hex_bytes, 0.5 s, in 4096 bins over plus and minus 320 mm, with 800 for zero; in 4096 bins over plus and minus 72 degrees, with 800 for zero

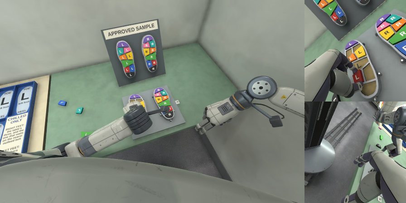R 239 518 209, -1 100 0, -94 -1 -33, 86, tips 15 -4 124, 24 98 126, 6 98 126, -10 40 66, -22 39 60. L -64 578 283, 0 100 0, 33 0 -94, 12, tips 15 -29 124, 15 -66 125, 7 -45 63, -10 -43 56, -22 -42 51. Base. Head 10 57. Camera 624, 0 84 54, 100 0 0

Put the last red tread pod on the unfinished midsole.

8008008008008008001928008008008008008008008008008008008008008008007FE800808800800800D047F985A8147F67A8810800800800800800800800800800800800800800800
